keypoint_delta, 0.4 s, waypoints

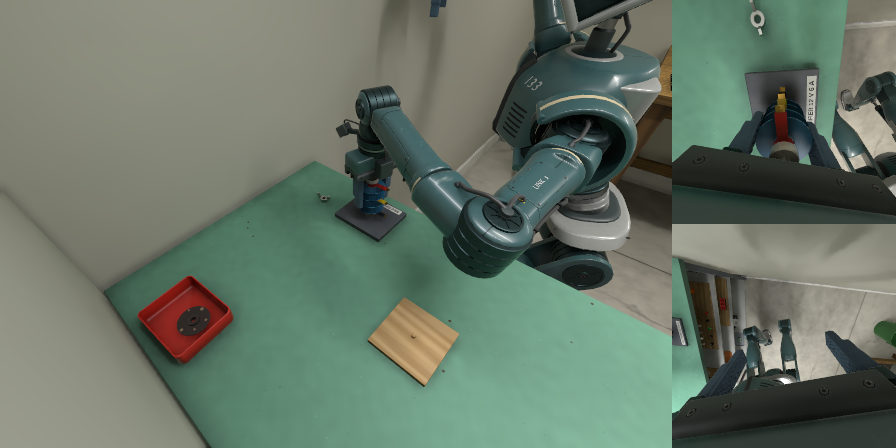R 265 185 1001, 0 100 0, 39 0 92, 110. L 64 456 551, 0 100 0, 86 0 52, 57. Base. Camera 521, -2 70 71, 100 3 0

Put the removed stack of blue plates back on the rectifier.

R500500500 L500500500516500510484500490 B500500500
